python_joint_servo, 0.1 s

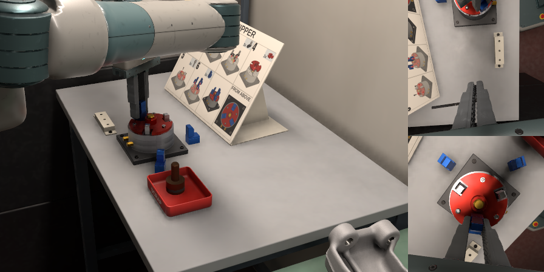R joints 81 -8 -100 83 -98 80 -16, 506 184 94, 0 0 -100, -95 -31 0, 23. L joints 102 58 -107 106 94 -81 129, 575 367 225, 0 -1 -100, -99 14 0, 4. Torso joints 835. Base. Camera -148 -961 735, 53 70 -48, 80 -60 1
right.servo_j([1.412, -0.138, -1.752, 1.446, -1.712, 1.396, -0.272])
right.gripper.move(0.023)
left.servo_j([1.779, 1.015, -1.869, 1.850, 1.646, -1.421, 2.247])
left.gripper.move(0.004)
torso.move(0.835)
base.move(0.000, 0.000, 0.000)

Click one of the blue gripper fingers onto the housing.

right.servo_j([1.414, -0.136, -1.751, 1.452, -1.712, 1.396, -0.269])
right.gripper.move(0.000)
left.servo_j([1.781, 1.015, -1.868, 1.853, 1.646, -1.423, 2.249])
left.gripper.move(0.000)
